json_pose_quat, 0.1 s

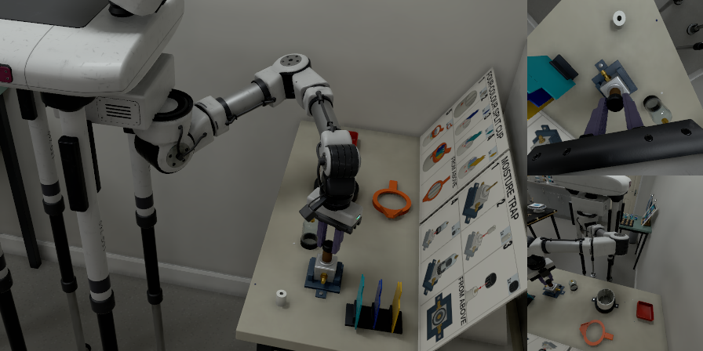R 632 -83 103, 0 0 -100, -91 41 0, 25. Base. Camera 635 -1119 1037, -12 80 -59, 98 18 4
{"arm": {"position": [0.632, -0.083, 0.103], "rotation": [0.003, 0.544, -0.839, 0.000], "gripper": 0.025}, "base": [0.000, 0.000, 0.000]}

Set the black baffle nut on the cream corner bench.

{"arm": {"position": [0.631, -0.081, 0.106], "rotation": [-0.001, 0.734, -0.679, -0.002], "gripper": 0.000}}
